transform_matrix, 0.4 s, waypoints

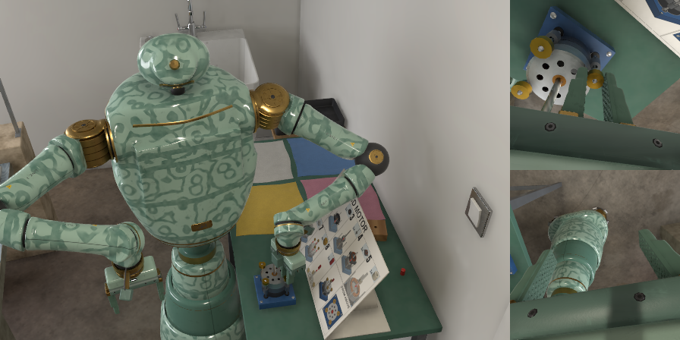R 354 -208 275, 0 1 -100, 1 -100 -1, 98. L 276 207 106, 0 0 -100, 98 19 0, 19. Base. Camera 1215 -180 1335, -74 23 -63, 32 95 -2
right matrix: 1.000 0.011 -0.003 0.354 0.011 -1.000 0.008 -0.208 -0.003 -0.008 -1.000 0.275; gripper: 0.098
left matrix: -0.193 0.981 0.001 0.276 0.981 0.193 -0.003 0.207 -0.003 0.000 -1.000 0.106; gripper: 0.019
base: 0.000 0.000 0.000

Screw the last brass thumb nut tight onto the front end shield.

left matrix: -0.193 0.981 0.000 0.277 0.981 0.193 -0.003 0.207 -0.003 0.000 -1.000 0.105; gripper: 0.036
